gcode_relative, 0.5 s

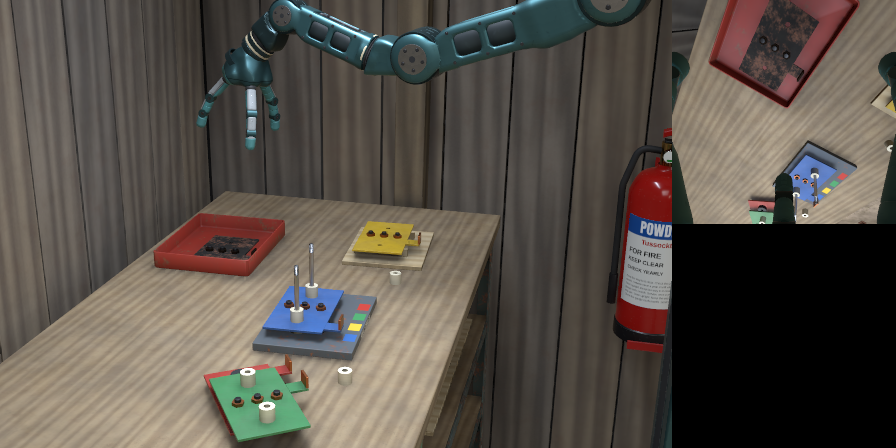R 752 -91 1116, 14 0 -99, -99 -3 -14, 148, tips 0 -85 152, 73 42 152, -73 42 152. Base. Camera 90 1547 1555, 26 -90 -34, -96 -28 0

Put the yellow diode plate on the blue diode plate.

G91 G1 X-97.3 Y-36.8 Z-54.7 A0.2 B2.7 C0.4 S147.8
